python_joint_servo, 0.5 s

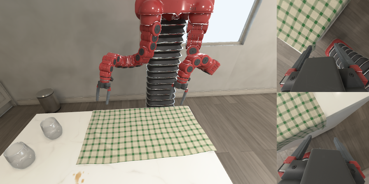R joints 52 6 29 31 69 -33 13, 399 -537 27, 35 -22 -91, -53 -85 0, 80. L joints -19 6 32 36 83 -36 29, 432 -21 25, 18 -19 -96, -74 -68 0, 80. Torso joints 760. Camera 1119 -306 582, -82 3 -57, 5 100 -2
right.servo_j([0.915, 0.112, 0.512, 0.545, 1.200, -0.579, 0.228])
right.gripper.move(0.080)
left.servo_j([-0.339, 0.112, 0.550, 0.637, 1.453, -0.637, 0.511])
left.gripper.move(0.080)
torso.move(0.760)

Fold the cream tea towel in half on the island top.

right.servo_j([0.878, 0.159, 0.503, 0.558, 1.237, -0.617, 0.363])
left.servo_j([-0.329, 0.173, 0.618, 0.638, 1.631, -0.617, 0.652])
